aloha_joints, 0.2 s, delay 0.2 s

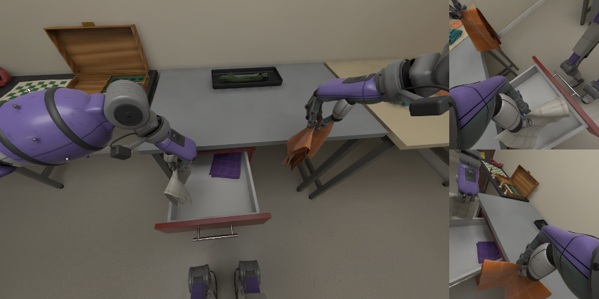R joints 100 89 -65 132 87 -56 10, 420 -253 991, 4 2 -100, 82 57 4, 0, tips 12 36 125, 22 49 125, 5 53 126, -13 47 121. L joints 95 49 -75 122 81 -78 -20, 392 111 867, 0 31 -95, -1 95 31, 0, tips 15 -35 125, 22 -51 125, 4 -51 126, -13 -48 122. Torso joints 392. Base. Head -5 55. Camera 171 -6 1260, 57 -5 -82, -9 -100 0
[1.655, 0.853, -1.307, 2.124, 1.412, -1.353, -0.349, 0.00, 0.015, -0.035, 0.125, 0.022, -0.051, 0.125, 0.004, -0.051, 0.126, -0.013, -0.048, 0.122, 1.751, 1.552, -1.131, 2.307, 1.521, -0.980, 0.175, 0.00, 0.012, 0.036, 0.125, 0.022, 0.049, 0.125, 0.005, 0.053, 0.126, -0.013, 0.047, 0.121, 0.392, 0.000, 0.000, 0.000, -0.086, 0.958]

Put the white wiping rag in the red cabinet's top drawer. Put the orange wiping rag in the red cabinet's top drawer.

[1.581, 0.766, -1.403, 2.050, 1.244, -1.355, -0.326, 0.00, 0.018, -0.067, 0.110, 0.019, -0.033, 0.117, 0.005, -0.042, 0.120, -0.013, -0.047, 0.122, 1.709, 1.646, -1.156, 2.417, 1.307, -0.925, 0.478, 0.00, 0.019, 0.069, 0.109, 0.019, 0.031, 0.117, 0.005, 0.043, 0.121, -0.013, 0.048, 0.121, 0.392, 0.000, 0.000, 0.000, -0.086, 0.958]
